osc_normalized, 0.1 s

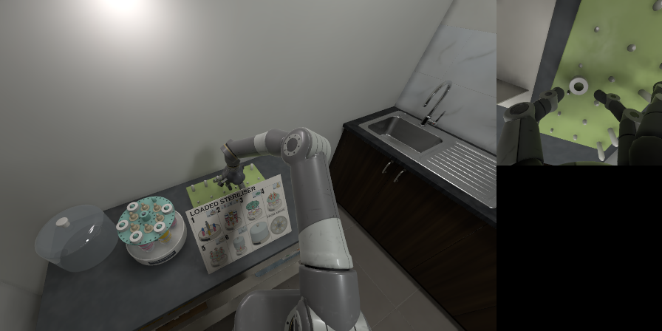R 674 210 74, -1 0 -100, 68 73 -1, 55, tips 0 -40 176, 30 125 156, 0 38 178, -30 125 157. Base. Camera 22 155 906, 71 -1 -70, -2 -100 0

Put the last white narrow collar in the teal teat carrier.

[-0.002, -0.001, -0.066, 0.000, 0.000, 0.000, 0.28, 0.000, 0.000, 0.000, 0.000, 0.000, 0.000, 0.000, 0.000, 0.000, 0.000, 0.000, 0.000, 0.000, 0.000, 0.000]
